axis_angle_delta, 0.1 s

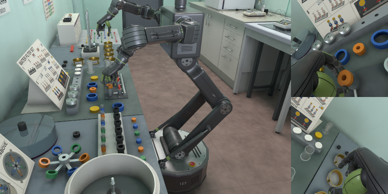R 441 -353 1015, 0 0 -100, 100 -1 0, 31, tips 15 15 124, 15 79 126, 6 44 74, -10 40 66, -21 39 59. L 433 111 847, 3 1 -100, -97 -26 -3, 28, tips 15 -25 124, 25 -71 126, 7 -65 125, -10 -43 56, -22 -42 51. Base. Camera 456 1321 1409, -16 -87 -47, -98 18 1

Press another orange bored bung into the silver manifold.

right position: 0.0 0.0 0.0; gripper: 3.1; thumb: 0.0 0.0 0.0; middle: 0.0 0.0 0.0; ring: 0.0 0.0 0.0; little: 0.0 0.0 -0.1
left position: -0.1 0.0 0.0; rotation: 0.02 0.82 -0.57 0.1; gripper: 1.2; thumb: 0.2 -1.7 -0.5; index: -0.2 1.4 -0.4; middle: 0.0 0.4 -0.1; ring: 0.0 0.0 0.0; little: 0.0 0.0 0.0
base: 0.0 0.0 0.0
